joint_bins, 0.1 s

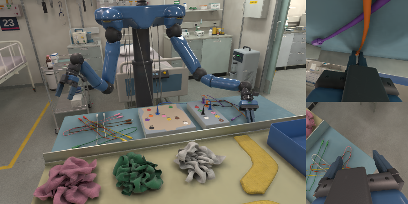R joints 42 15 131 0 -110 0, 430 -531 187, 45 -40 -80, -67 -74 0, 94. L joints 36 34 60 42 -64 120, 693 491 18, 74 -21 -64, 27 96 0, 11. Torso joints 656. Base. Camera 1576 -230 630, -89 16 -42, 19 98 -3

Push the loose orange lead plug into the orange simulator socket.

128 128 128 128 128 128 255 128 128 128 128 128 128 1 128 128 128 128
